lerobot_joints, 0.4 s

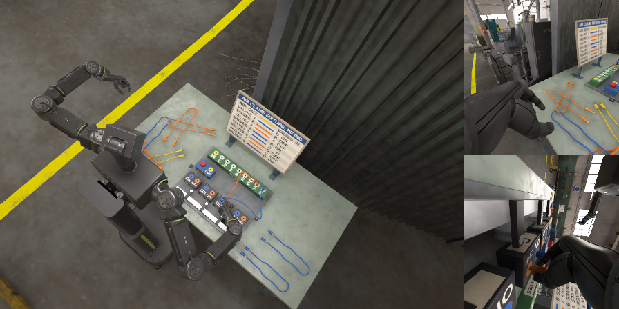R joints 118 130 -143 110 133 -55 -160, 291 -382 64, 77 18 -61, -17 98 7, 2, tips 9 30 104, 13 51 106, 5 38 53, -9 36 46, -19 36 43. L joints 74 106 -75 104 138 -63 -16, 373 420 281, -15 -55 -82, -97 26 0, 14, tips 13 -20 105, 13 -58 106, 6 -36 62, -8 -34 55, -18 -33 50. Torso joints 811. Base. Camera -124 -540 1652, 38 19 -90, 62 -78 10
{"right_j1.pos": 117.6, "right_j2.pos": 130.3, "right_j3.pos": -143.2, "right_j4.pos": 110.5, "right_j5.pos": 132.7, "right_j6.pos": -55.4, "right_j7.pos": -160.2, "right_grip.pos": 2, "right_thumb_x.pos": 9.1, "right_thumb_y.pos": 30.3, "right_thumb_z.pos": 104.0, "right_index_x.pos": 13.1, "right_index_y.pos": 50.6, "right_index_z.pos": 105.6, "right_middle_x.pos": 5.2, "right_middle_y.pos": 38.4, "right_middle_z.pos": 52.6, "right_ring_x.pos": -9.1, "right_ring_y.pos": 36.1, "right_ring_z.pos": 46.5, "right_little_x.pos": -18.9, "right_little_y.pos": 35.8, "right_little_z.pos": 42.7, "left_j1.pos": 74.0, "left_j2.pos": 105.7, "left_j3.pos": -74.5, "left_j4.pos": 103.5, "left_j5.pos": 137.5, "left_j6.pos": -63.0, "left_j7.pos": -16.1, "left_grip.pos": 18, "left_thumb_x.pos": 12.6, "left_thumb_y.pos": -20.3, "left_thumb_z.pos": 104.5, "left_index_x.pos": 12.8, "left_index_y.pos": -58.2, "left_index_z.pos": 105.5, "left_middle_x.pos": 5.7, "left_middle_y.pos": -36.0, "left_middle_z.pos": 62.3, "left_ring_x.pos": -8.1, "left_ring_y.pos": -33.7, "left_ring_z.pos": 55.1, "left_little_x.pos": -18.2, "left_little_y.pos": -33.2, "left_little_z.pos": 50.3, "t1.pos": 811.4, "forward.pos": 0.0, "left.pos": 0.0, "turn_left.pos": 0.0}

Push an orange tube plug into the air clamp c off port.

{"right_j1.pos": 119.6, "right_j2.pos": 130.2, "right_j3.pos": -146.0, "right_j4.pos": 108.2, "right_j5.pos": 132.4, "right_j6.pos": -55.3, "right_j7.pos": -161.9, "right_grip.pos": 0, "right_thumb_x.pos": 18.0, "right_thumb_y.pos": 67.0, "right_thumb_z.pos": 81.7, "right_index_x.pos": 22.0, "right_index_y.pos": 12.9, "right_index_z.pos": 79.6, "right_middle_x.pos": 5.1, "right_middle_y.pos": 38.4, "right_middle_z.pos": 52.7, "right_ring_x.pos": -8.3, "right_ring_y.pos": 35.6, "right_ring_z.pos": 46.6, "right_little_x.pos": -18.5, "right_little_y.pos": 35.7, "right_little_z.pos": 42.9, "left_j1.pos": 74.0, "left_j2.pos": 105.6, "left_j3.pos": -74.3, "left_j4.pos": 103.6, "left_j5.pos": 137.4, "left_j6.pos": -62.9, "left_j7.pos": -15.7, "left_grip.pos": 18, "left_thumb_x.pos": 12.6, "left_thumb_y.pos": -20.3, "left_thumb_z.pos": 105.3, "left_index_x.pos": 12.7, "left_index_y.pos": -58.2, "left_index_z.pos": 106.2, "left_middle_x.pos": 5.7, "left_middle_y.pos": -36.0, "left_middle_z.pos": 62.4, "left_ring_x.pos": -8.1, "left_ring_y.pos": -34.0, "left_ring_z.pos": 54.7, "left_little_x.pos": -17.9, "left_little_y.pos": -32.8, "left_little_z.pos": 49.9, "t1.pos": 811.0, "forward.pos": 0.0, "left.pos": 0.0, "turn_left.pos": 0.0}
